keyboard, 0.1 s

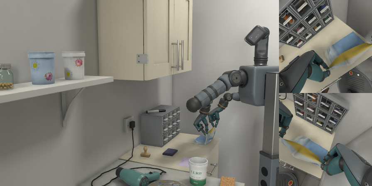R 515 530 1933, 1 97 -25, -87 13 47, 0, tips 15 34 124, 19 47 124, 6 45 62, -10 43 56, -22 42 51. L 414 531 1768, 38 91 -13, 79 -40 -47, 0, tips 16 -35 124, 17 -50 125, 6 -45 63, -10 -43 56, -22 -42 51. Camera 621, 0 15 99, 100 1 0

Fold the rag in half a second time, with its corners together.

R> d1 f1 s1 L> d1 f1
